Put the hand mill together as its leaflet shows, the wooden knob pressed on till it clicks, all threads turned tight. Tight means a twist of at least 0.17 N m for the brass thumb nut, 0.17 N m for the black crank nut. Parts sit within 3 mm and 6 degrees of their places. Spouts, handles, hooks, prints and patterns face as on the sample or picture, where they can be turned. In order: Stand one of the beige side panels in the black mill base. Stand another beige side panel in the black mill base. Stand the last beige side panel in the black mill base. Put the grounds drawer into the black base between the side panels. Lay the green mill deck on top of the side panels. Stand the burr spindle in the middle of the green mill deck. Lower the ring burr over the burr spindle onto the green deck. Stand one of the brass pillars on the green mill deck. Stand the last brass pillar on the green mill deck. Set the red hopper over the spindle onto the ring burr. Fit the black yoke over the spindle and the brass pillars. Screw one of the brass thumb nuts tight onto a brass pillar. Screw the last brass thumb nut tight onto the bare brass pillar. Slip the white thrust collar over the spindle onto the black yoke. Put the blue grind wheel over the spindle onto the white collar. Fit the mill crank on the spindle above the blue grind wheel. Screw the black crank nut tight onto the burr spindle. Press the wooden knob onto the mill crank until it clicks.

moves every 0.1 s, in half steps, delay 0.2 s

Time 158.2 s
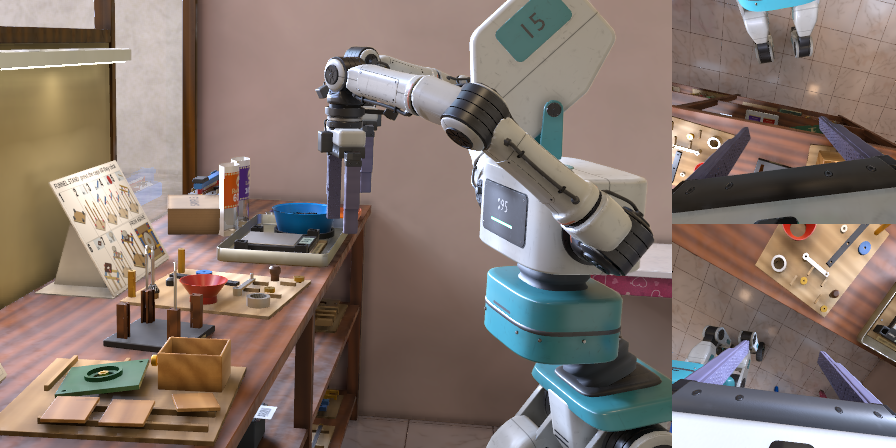C511 R511574769500600500479500598128e571526809 L502577678500600500522500402128e552522623

hold
R500496500 L500496500
R500484500e500484500 L500484500e500484500
R500468500e500466500 L500468500e500466500
R500454500e500456500 L500454500e500456500
R500448500e501452497 L500448500e502454504
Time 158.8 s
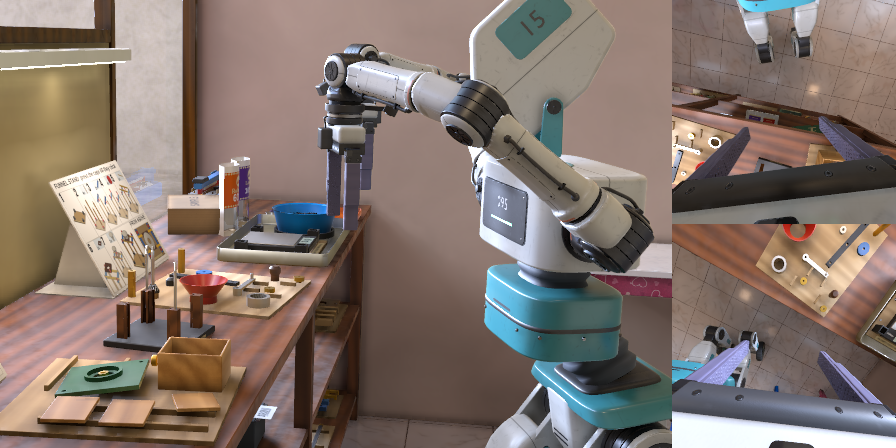C511 R511571769500600500479500598128e571525809 L502575678500600500522500402128e552521623

R500450500e501454497 L500450500e502456504
R500458500e500460500 L500458500e500460500
R500462500e500460500 L500462500e499460498
R500462500e500460500 L500462500e499460498
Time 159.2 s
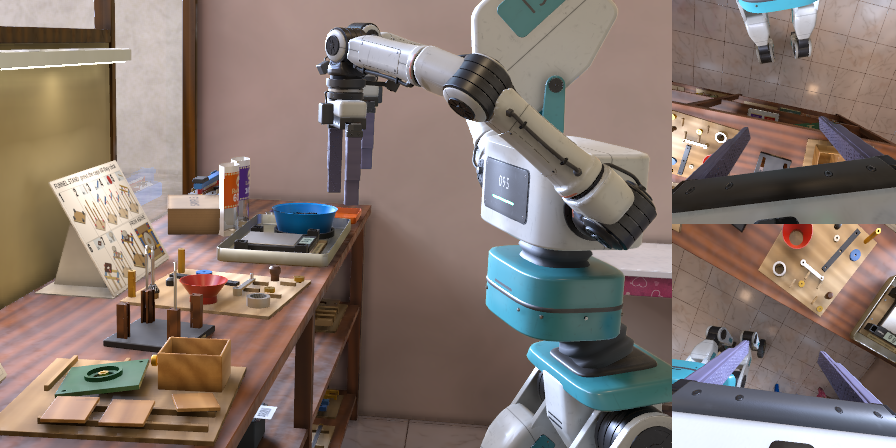C511 R511560769500600500479500598128e571515808 L502564678500600500522500402128e552511623

R500460500e500460500 L500460500e500460500
R500462500e498462501 L500462500e500460500
R500470500e500466504 L500470500e498462496
R500486500e500478504 L500486500e498476496
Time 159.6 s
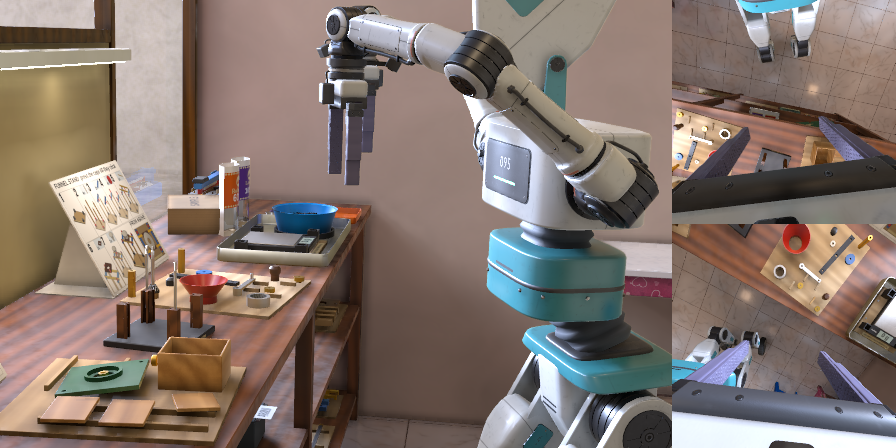C511 R511551769500600500479500598128e571506808 L502555678500600500522500402128e552502623

hold
L500500500
hold
hold
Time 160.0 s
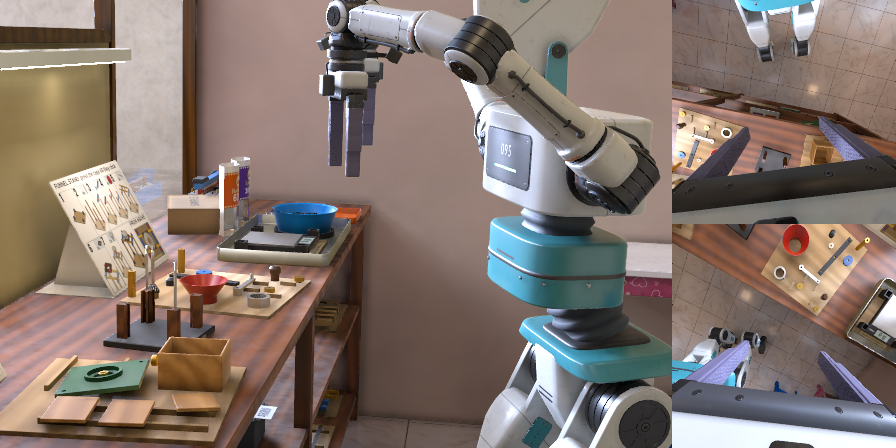C511 R511549769500600500479500598128e571501809 L502553678500600500522500402128e551497623

hold
R500500500500502500500
R502500504500506500500
R501502508498510501500
R503504512496516502500
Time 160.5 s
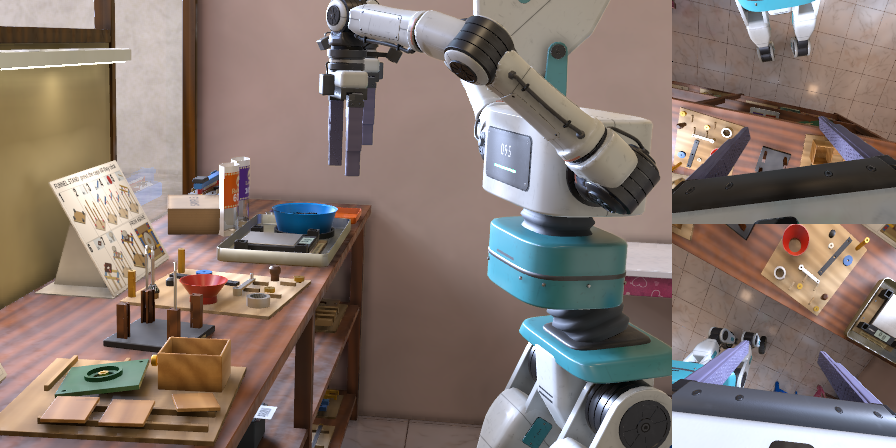C511 R511549769500600500479500598128e571501809 L502552678500600500522500402128e552497623

R504506516496524500500
R506508519494532500500
R505510522493538499500
R506514524491542499500e520522516
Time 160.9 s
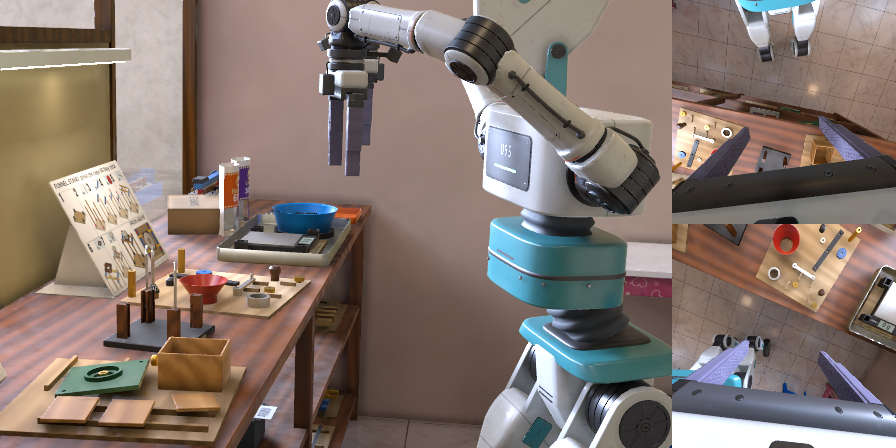C511 R511550771499600498492502600128e573504811 L502552678500600500522500402128e552497623

R507518523490546498500
R509522520490550496500
R508526518487552495500
R505528513486556493500e514546522
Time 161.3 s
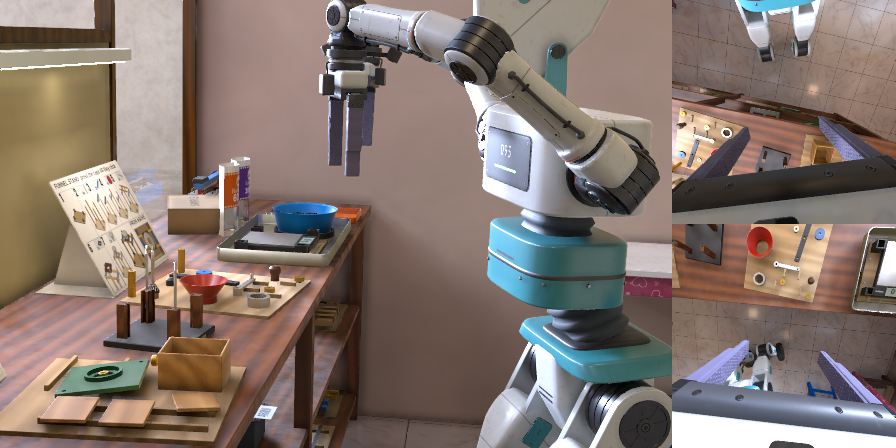C511 R513553776498600491523509597128e577509815 L502552678500600500522500402128e552497623

R504532509485558489500e507548521
R503536503486558486500e503550518
R502538495485558485500e498552516
R499538487486558482500e493554514
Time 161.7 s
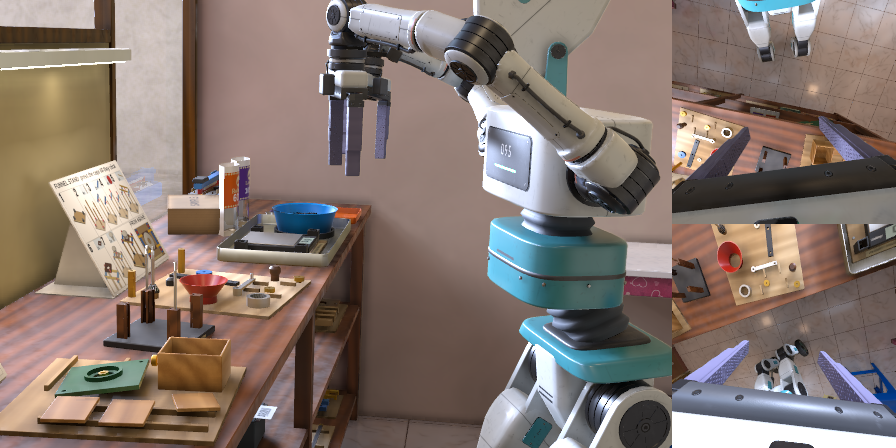C511 R514559779498598481562516577128e580519820 L502552678500600500522500402128e552497623

R496536480487558479500e485552511
R495536472488556477500e477552507
R492534464490554476500e472550505
R491532458492554475500e467548503
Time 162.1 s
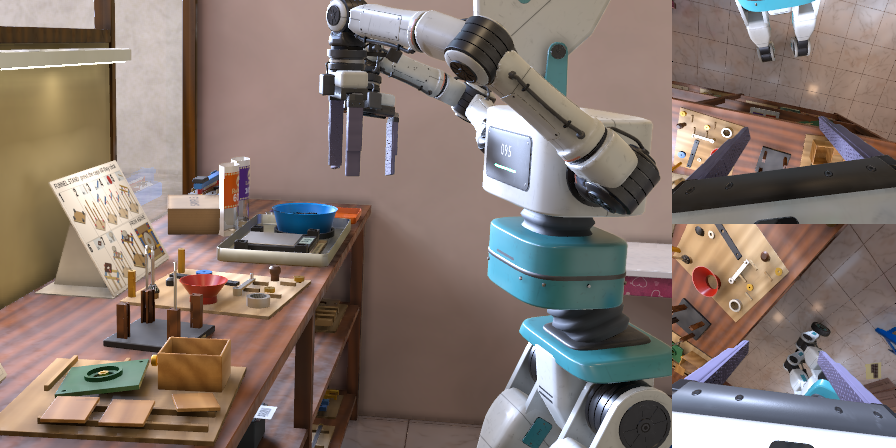C511 R514567776500595470590513541128e578531823 L502552678500600500522500402128e552497623

R489526453495552474500e460540497
R488522451498548475500e455528495
R489520448503546475500e454524489
R491514447505546476500e452518488
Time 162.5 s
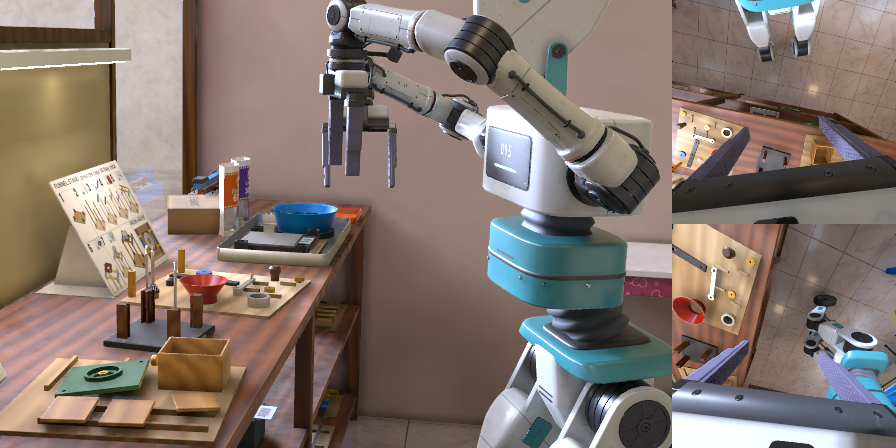C511 R512573769504593464600499506128e571540823 L502552678500600500522500402128e552497623

R491510452508546477500e453506485 Le499498498
R491508454511544480500e454496484 Le500504500
R491504454516546480500e451488477
R491500458517546484500e453482476
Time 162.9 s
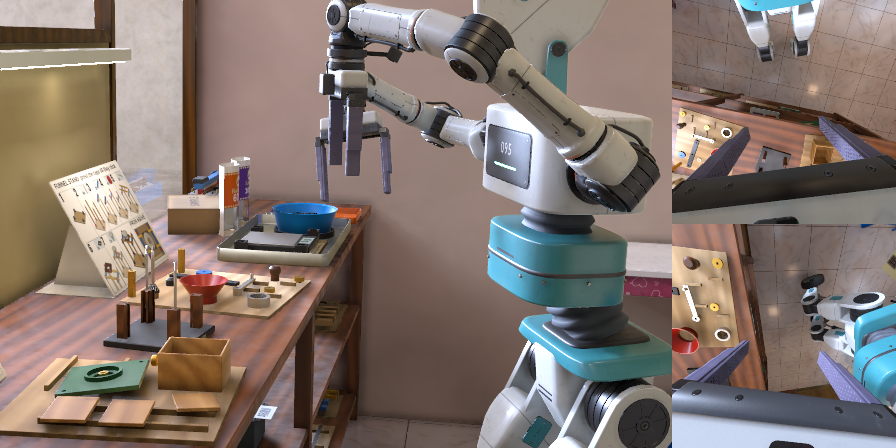C511 R510577758509593464594480472128e561544820 L502552678500600500522500402128e551497622

R492500466519544488500e461478479
R495498474518542492500e468474481
R493496479519540494500e470470480
R493496483518538497500e475470482
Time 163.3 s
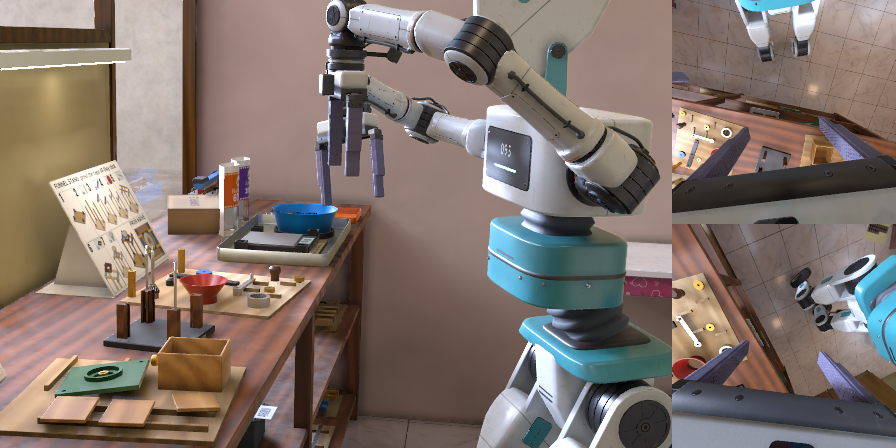C511 R508578748510596474574475437128e550541816 L502552678500600500522500402128e551497623

R494496490517536499500e482466484
R495494493518534501500e485468485
R494492496516532502500e488472488
R495494498514528503500e491474489
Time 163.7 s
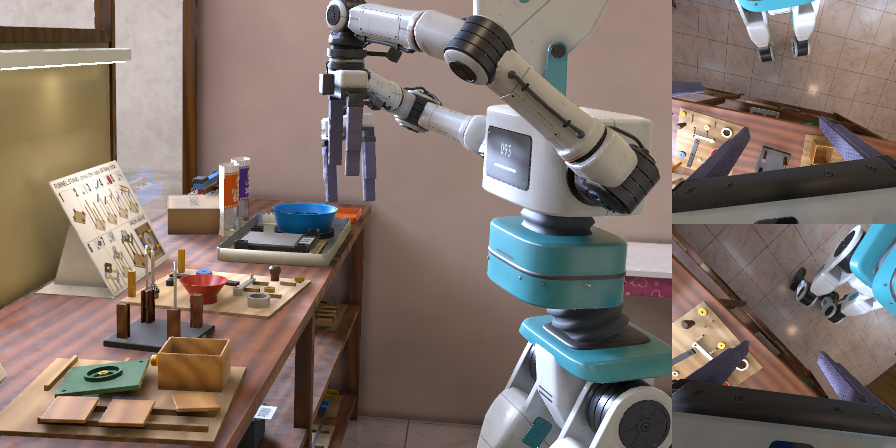C511 R507577744506599485551484416128e545534812 L502552678500600500522500402128e552497623

R496496502512524504500
R496496502510522502500e497478493
R497496503508518503500
R496494502505512502500
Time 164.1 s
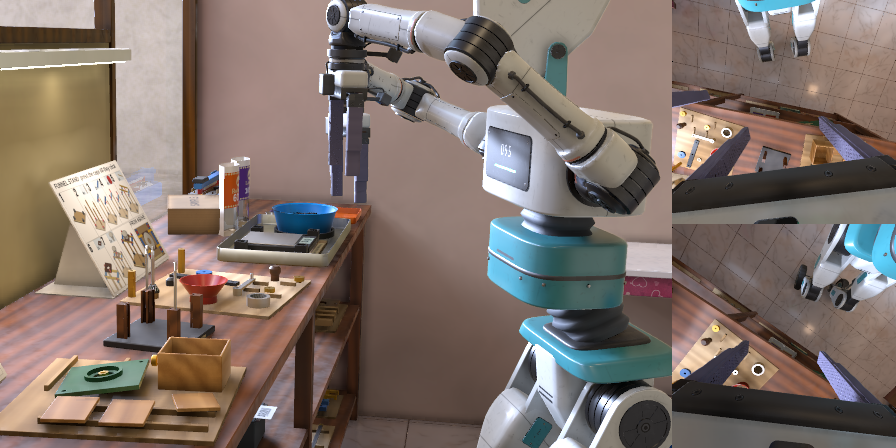C511 R506576744502600496532495405128e542528808 L502552678500600500522500402128e552497623

R498498501503506501500
R498500501501504502500
hold
R500500500500500500500
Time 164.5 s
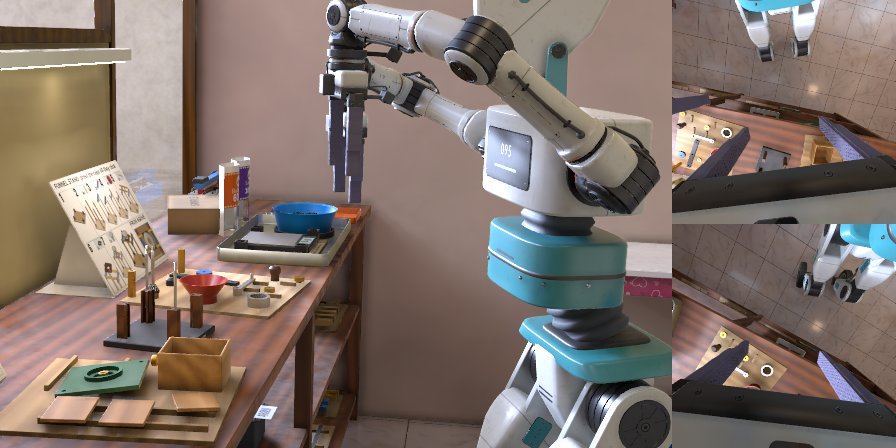C511 R505575744500600500522500402128e542525807 L502552678500600500522500402128e551497623

hold
hold
B503500500
B512500500
R500500500 B524500500
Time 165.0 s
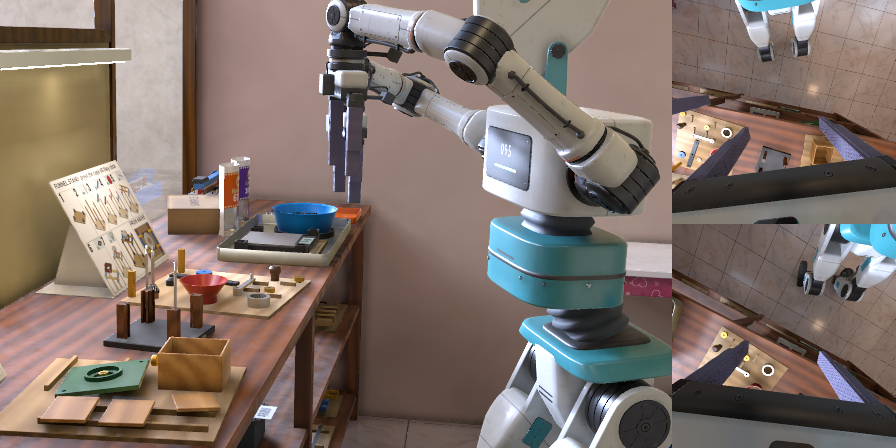C511 R505575744500600500521500402128e542526807 L502552678500600500522500402128e551497623

B536500500
B547500500
B555500500
B560500500
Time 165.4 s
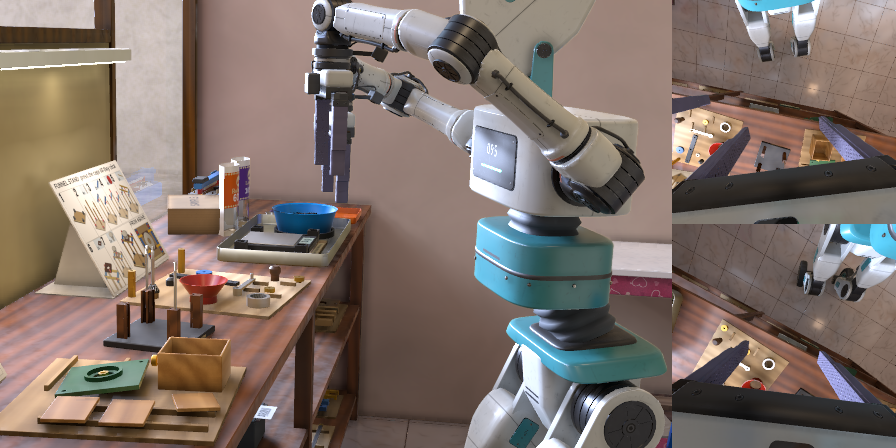C511 R498575743500600500521500402128e533526805 L496552677500600500522500402128e542497621

B563500500
B564500500
B561500500
B555500500
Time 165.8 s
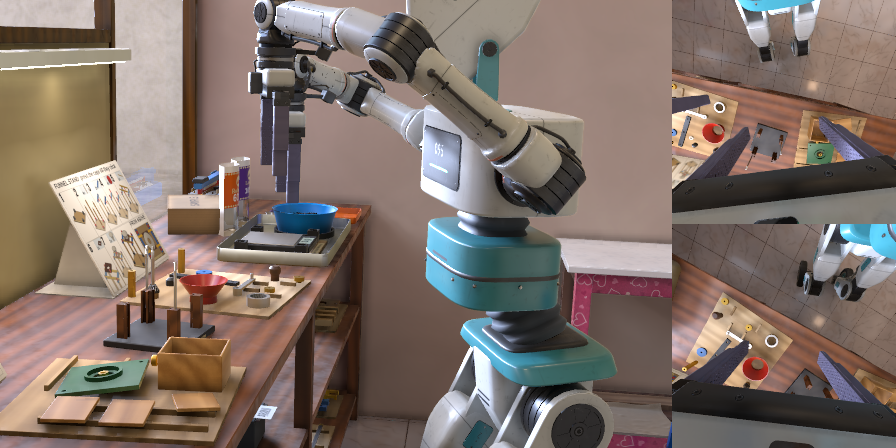C511 R471575737500600500521500402128e507526800 L468552670500600500522500402128e517497615

B548500500
B539500500
B527500500
B515500500
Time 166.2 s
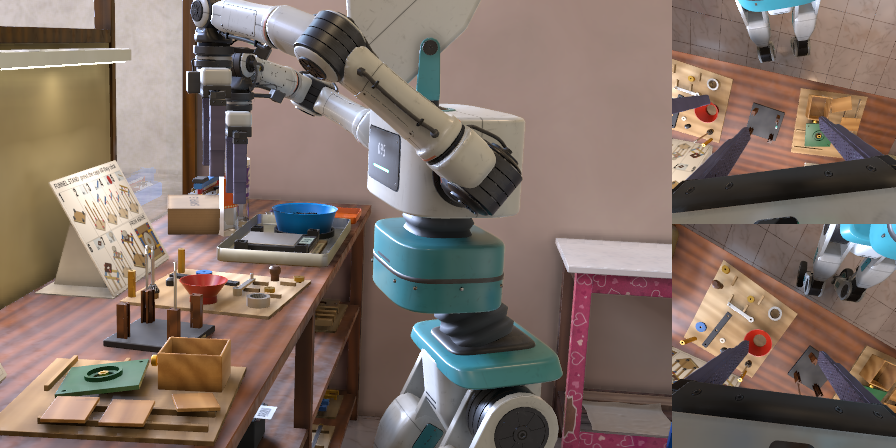C511 R446575731500600500521500402128e483526795 L443552665500600500522500402128e493497610

B504500496
B499500483
B499500465
R500500504 L499500503 B500500451
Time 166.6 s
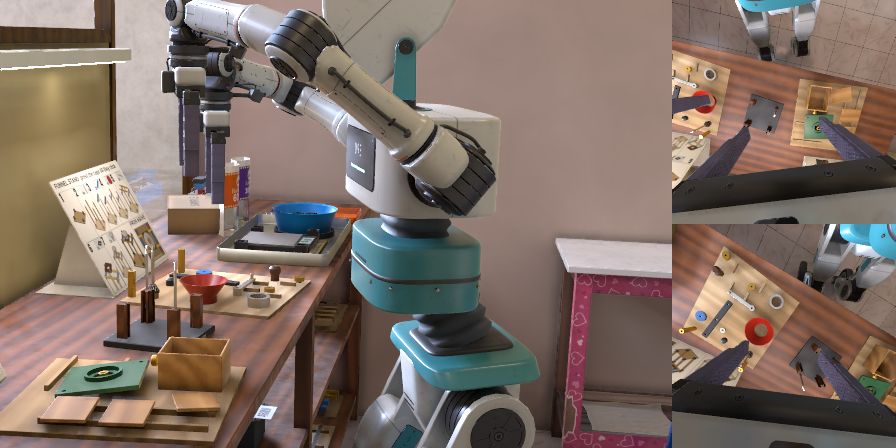C511 R439575730500600500521500402128e476525793 L435552664500600500521500402128e485497608

B501500444
L501500502 B501500447
B500500458
B500500475
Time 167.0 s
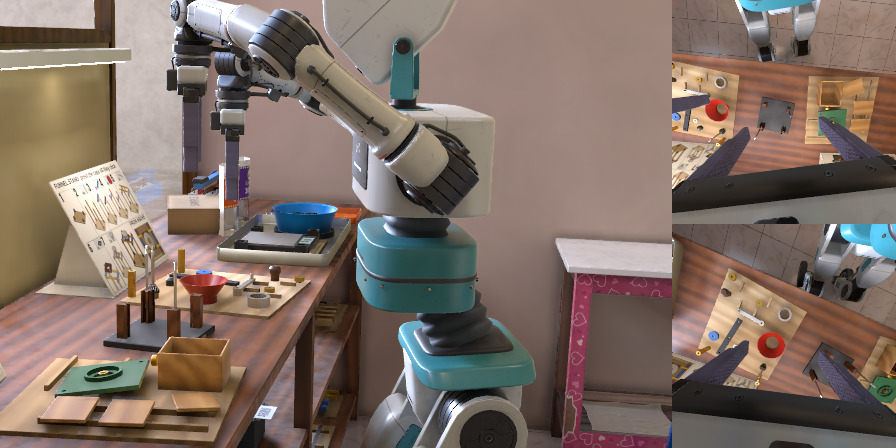C511 R446575742500600500510500400128e493526802 L435552676500600500510500401128e477497617

hold
R498500496 L498500496
hold
hold
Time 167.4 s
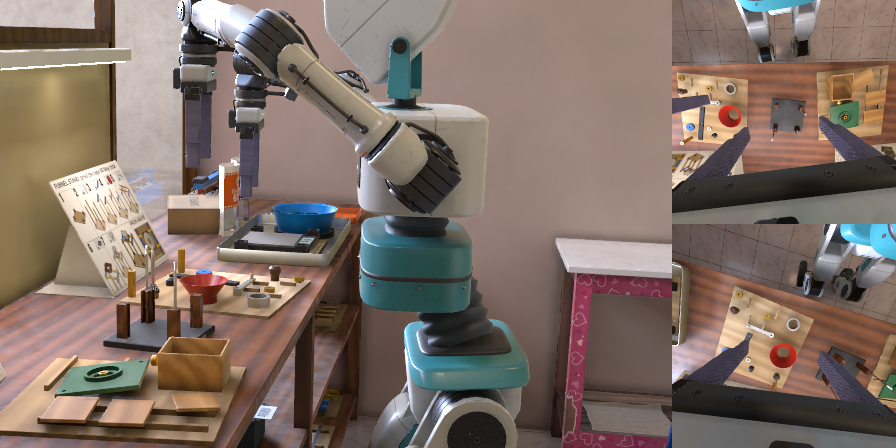C511 R454575753500600500499500400128e504526806 L436552689500600500499500400128e472497624

hold
hold
hold
R500484500500500500460 L496508486500500500479
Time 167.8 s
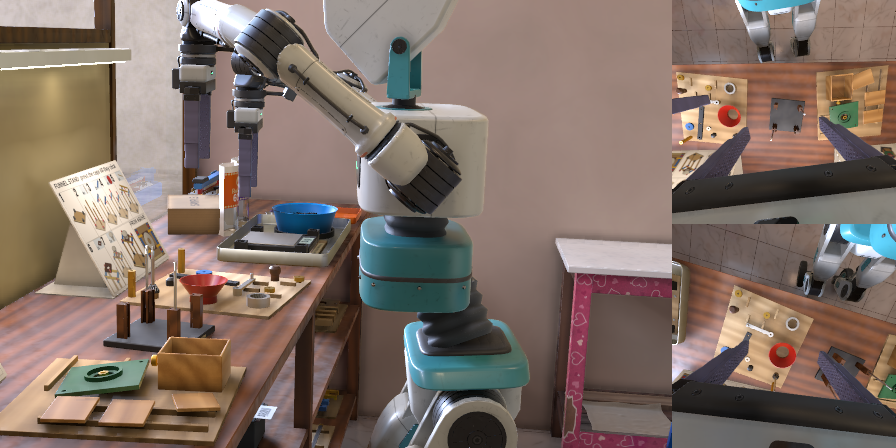C511 R453575752500600500499500400128e503526805 L436552688500600500500500400128e472497623

R500468500500500500460 L491518469
R499468498500500500460 L484530446
R499478498 L480542431
R500498500 L476550417
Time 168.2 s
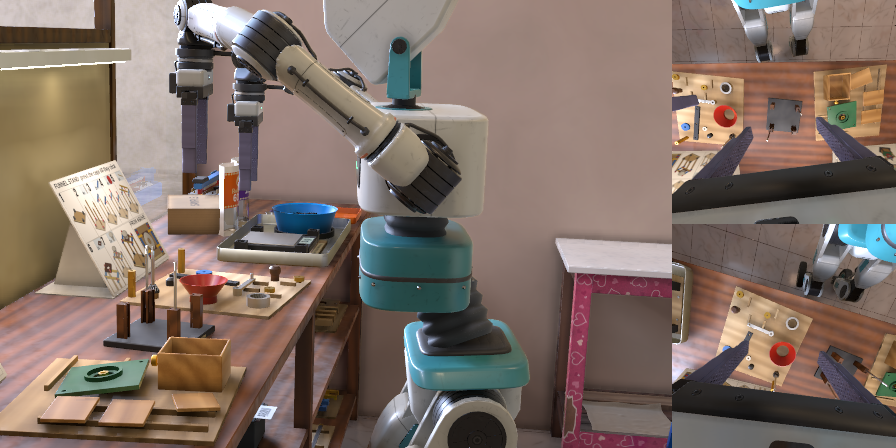C511 R453571752500600500499500400128e503524805 L434555683500600500500500400108e471498620

R500514500500500500460 L474550413e497518425
R500514500500500500460 L474550411e502518428
R500506500500500500460 L476552411
R500502500500500500476 L476552411
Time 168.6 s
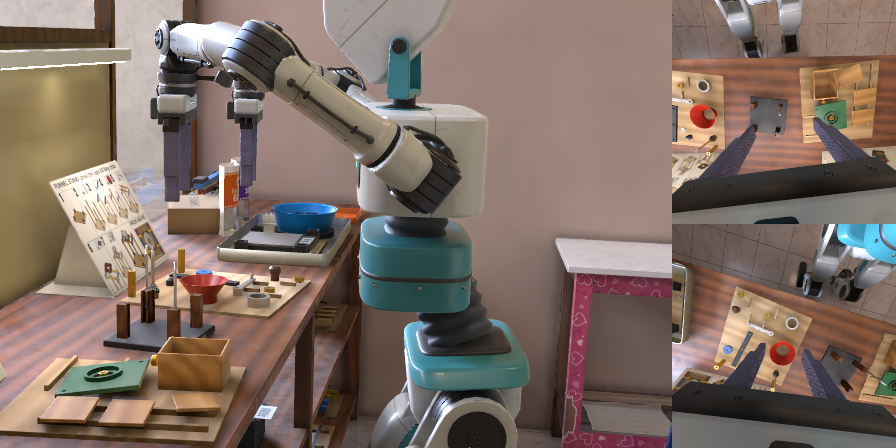C511 R453571752500600500499500400057e502524805 L429565665500600500500500400107e470501604

L473552409
L473552409
L476552411e511526448
L474552411498498501500
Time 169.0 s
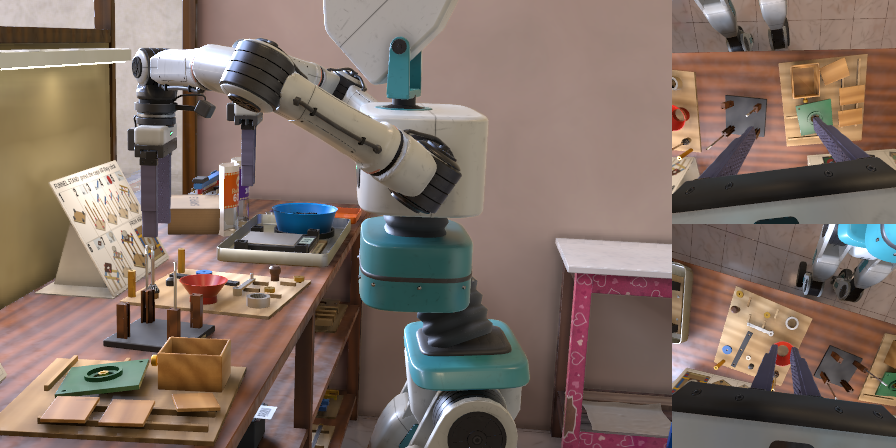C511 R453571752500600500499500400024e502524805 L424576648500600501500501400107e470508588

L476552411
L476552411
L474552411
L474552411e510528468
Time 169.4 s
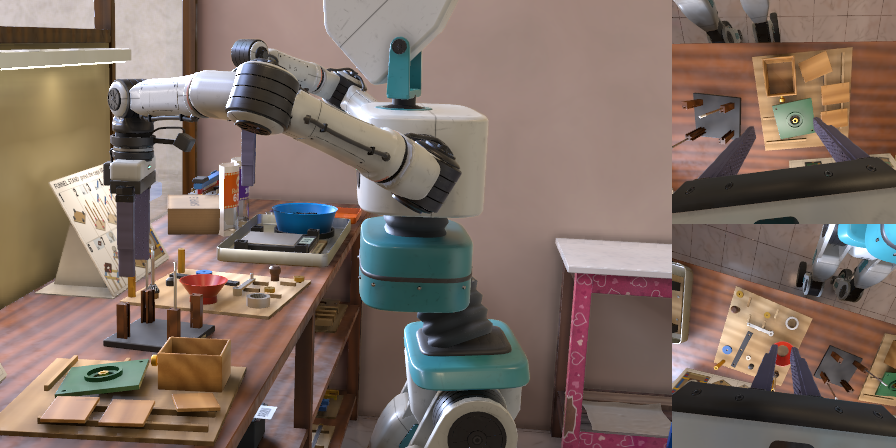C511 R453571752500600500499500400024e503525805 L419587628500600500500500400107e473515576

L474552411e510526472
L473552409
L476554411
L476556417
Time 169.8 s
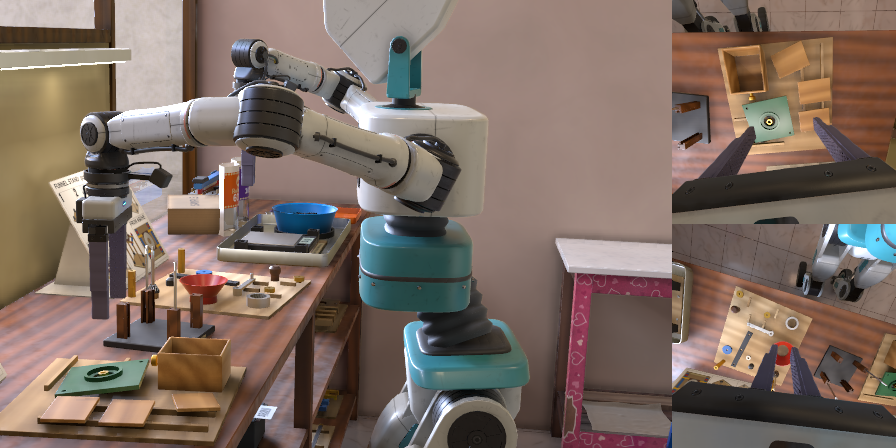C511 R453571752500600500499500400024e503524805 L412600606500600500500500400107e476522568

L478560427
L485566448497500499500
L492568471
L495556489
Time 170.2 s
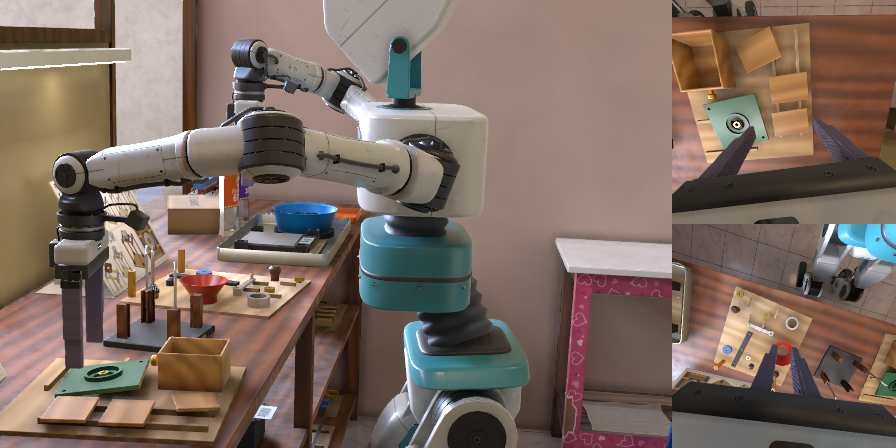C511 R453571752500600500499500400024e503524805 L408613589500600500500500400107e477530564

L498538496
L498518501
hold
hold
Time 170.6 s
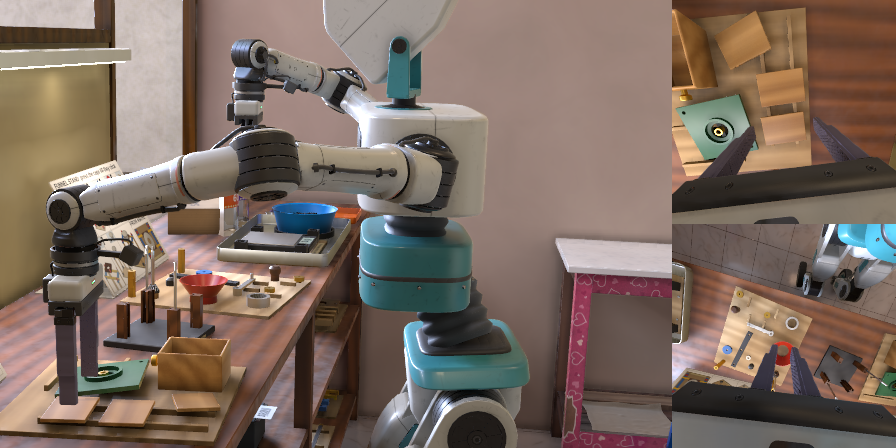C511 R453571752500600500499500400024e502524805 L407624586501600499500499400107e475535565

hold
L501510502e499498503
L503522501e497502503
L501528502
L501530502502498499500
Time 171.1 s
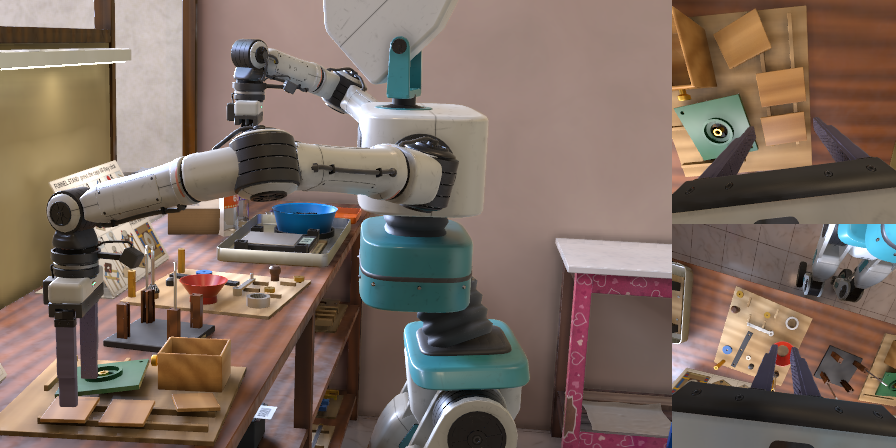C511 R453571752500600500499500400024e502524805 L407625587501600499500499400107e475536565

L500528500
L502520499500500500500
L500510500
hold
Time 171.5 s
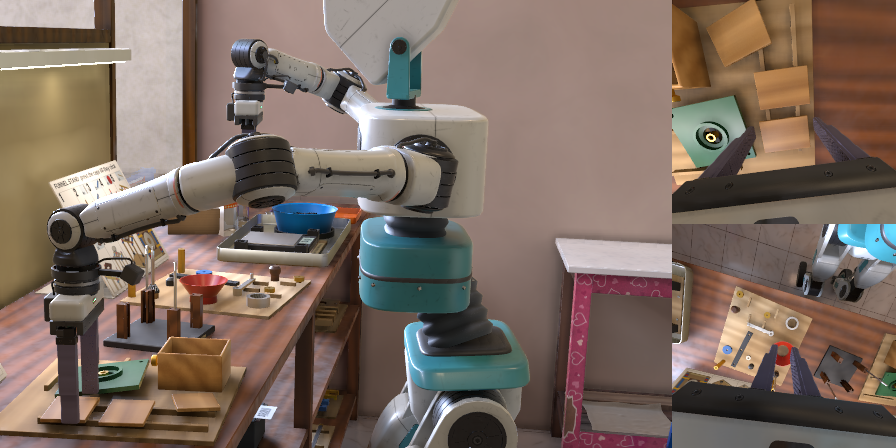C511 R453571752500600500499500400024e502525805 L407631587501600500501500400107e474538566

hold
L500500500500500500468
hold
hold
hold
